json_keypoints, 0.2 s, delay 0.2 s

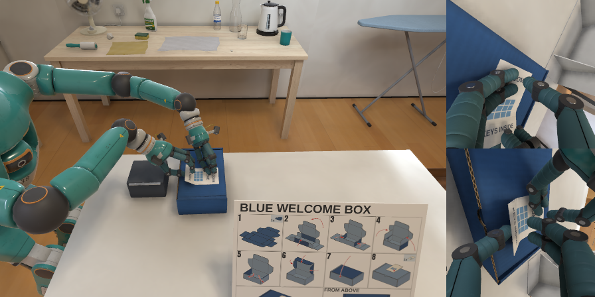R 661 -26 105, 71 3 -70, 70 1 71, 18, tips 0 -19 146, 12 16 147, -12 17 146. L 741 -13 97, 37 -60 -71, 37 -61 71, 6, tips 0 12 145, 12 -11 147, -12 -11 146. Base. Camera 752 -668 734, 3 77 -64, 100 -3 1
{"right": {"points": [575.3, -29.9, 189.0, 647.2, -26.6, 91.1, 674.2, -26.1, 118.5], "thumb": [0.0, -18.9, 146.2], "index": [11.5, 16.4, 146.7], "middle": [-11.5, 16.9, 146.4]}, "left": {"points": [696.1, 58.5, 182.1, 745.6, -21.2, 106.2, 736.2, -5.7, 88.1], "thumb": [0.0, 12.0, 145.5], "index": [11.5, -10.7, 146.8], "middle": [-11.5, -10.7, 146.4]}, "base": [0.0, 0.0, 0.000]}

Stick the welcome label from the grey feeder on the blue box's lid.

{"right": {"points": [556.6, -29.9, 207.7, 624.1, -27.0, 106.9, 651.4, -26.5, 132.0], "thumb": [0.0, -17.0, 145.2], "index": [11.5, 16.0, 146.6], "middle": [-11.5, 17.1, 146.4]}, "left": {"points": [696.4, 59.8, 168.2, 747.2, -23.6, 96.2, 733.7, -1.4, 70.2], "thumb": [0.0, 12.1, 145.8], "index": [11.5, -20.5, 149.3], "middle": [-11.5, -23.5, 149.0]}, "base": [-0.2, 0.1, 0.000]}
